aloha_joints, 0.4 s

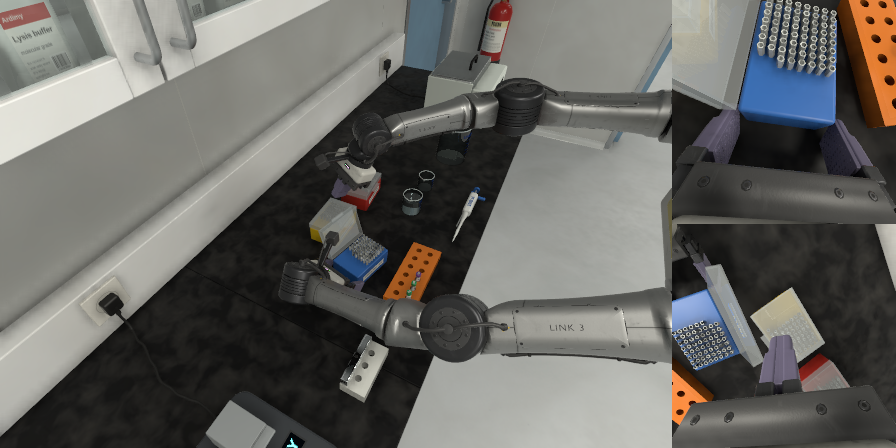R joints 85 -2 -93 41 -96 59 -25, 730 49 164, 36 23 -91, 89 -38 25, 0. L joints 59 16 -44 28 -85 89 -105, 650 189 24, -17 -75 -64, -97 23 0, 89. Torso joints 540. Camera 366 682 764, 37 -61 -70, -87 -49 -2
[1.026, 0.282, -0.774, 0.485, -1.484, 1.559, -1.832, 0.94, 1.478, -0.040, -1.630, 0.710, -1.681, 1.038, -0.432, 0.00, 0.540]

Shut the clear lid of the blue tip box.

[1.028, 0.280, -0.775, 0.481, -1.484, 1.560, -1.833, 0.84, 1.423, -0.056, -1.648, 0.681, -1.703, 0.986, -0.436, 0.00, 0.540]
